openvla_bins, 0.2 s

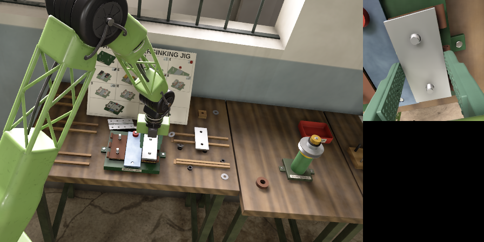R -117 95 1278, -16 72 68, 99 10 12, 52. Base. Camera 1003, 15 -72 -68

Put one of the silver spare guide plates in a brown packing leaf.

127 129 130 128 128 128 97 128 128 128
